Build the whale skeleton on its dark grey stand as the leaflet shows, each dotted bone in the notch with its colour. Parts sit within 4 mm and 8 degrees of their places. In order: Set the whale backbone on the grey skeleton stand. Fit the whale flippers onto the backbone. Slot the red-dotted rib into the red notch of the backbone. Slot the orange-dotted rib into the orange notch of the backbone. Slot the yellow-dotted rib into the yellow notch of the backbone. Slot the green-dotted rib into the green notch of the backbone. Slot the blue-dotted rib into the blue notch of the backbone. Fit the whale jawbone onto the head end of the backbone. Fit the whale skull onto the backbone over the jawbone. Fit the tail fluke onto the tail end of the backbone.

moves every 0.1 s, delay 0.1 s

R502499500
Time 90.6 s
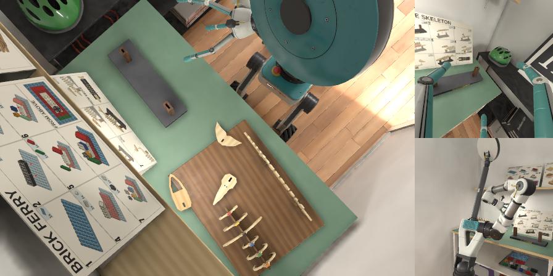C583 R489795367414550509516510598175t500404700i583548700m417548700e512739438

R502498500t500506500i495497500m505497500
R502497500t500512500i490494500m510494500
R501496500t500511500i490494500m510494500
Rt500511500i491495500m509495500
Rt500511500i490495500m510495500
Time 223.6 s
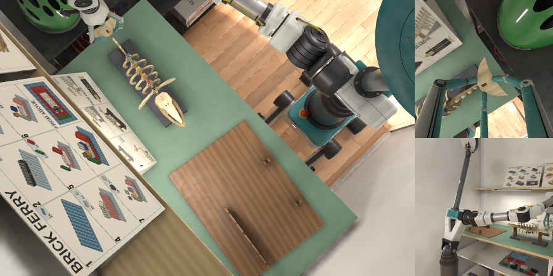C583 R417829379499600500540500592039t500476699i524514699m479513699e498786407

R502509500
hold
hold
R502500500
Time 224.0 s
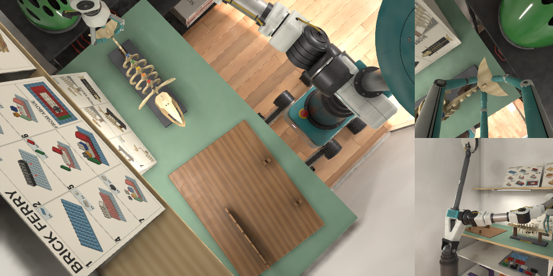C583 R417832379499600500540500592038t500476699i524514699m479513699e498788408

Rt500503499i491495497m506499498
Rt500501500i497498500m502500500
Rt500499500i501500500m499500500
Rt500499500i501501500m499501500
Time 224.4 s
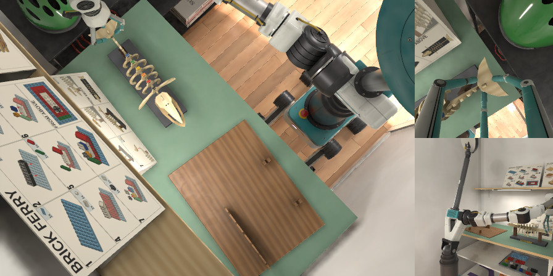C583 R417832379499600500540500592040t500476699i525515699m478513699e498788408

Rt500498500i501501500m498501500
Rt500497500i502501500m498502500
Rt500497500i502501500m498502500
Rt500497500m497501500
R502497500t500498500i500499500
R502490500t500498500i499499500
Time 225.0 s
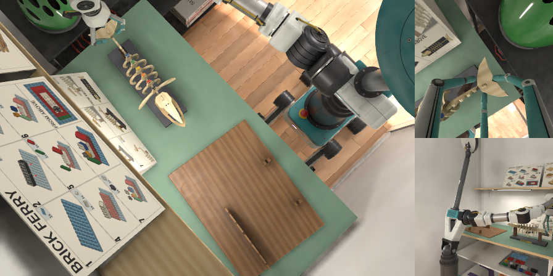C583 R417832379499600500540500592048t500471699i528516699m475516699e498788408

R502480500
R502469499
R503460499501501502500t500496500i503502500m497502500
R506454499501501507500t500491500i508505500m492504500
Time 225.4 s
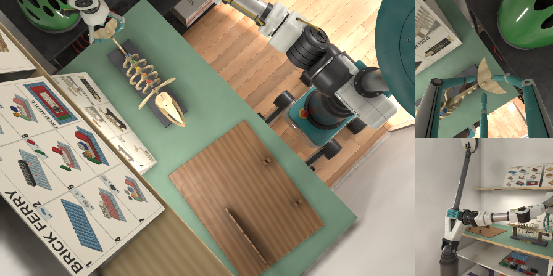C583 R417827379499600500540500592049t500469699i527515699m474516699e498786407

R510450499502500512500t500486500i512507500m488507500
R517454498502500515500t500484500i514508500m486508500
R523461497502500515500t500484500i514508500m485508500e514502521
R525475497502500512500e515506522
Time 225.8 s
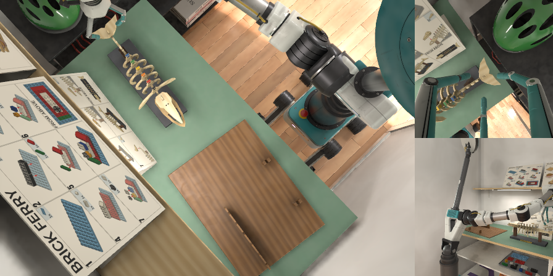C583 R418812379488599502540503592079t500454699i539523699m461523699e500783409

R524489497501500508500m495503500e514510520
R519505497501500505500
R513514497
R507513499
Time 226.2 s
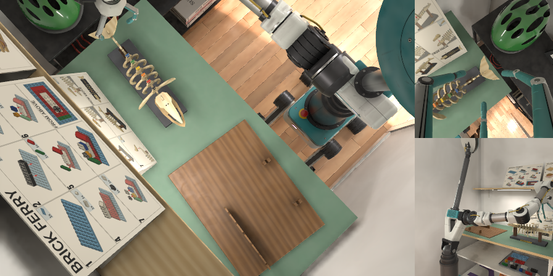C583 R425806378475597504540506592099t500444699i548528699m451528699e505786416

hold
hold
hold
hold
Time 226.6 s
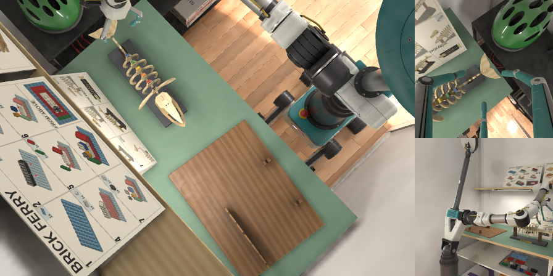C583 R427810378475597504540506592100t500444699i548528699m451528699e505789418

hold
hold
hold
hold
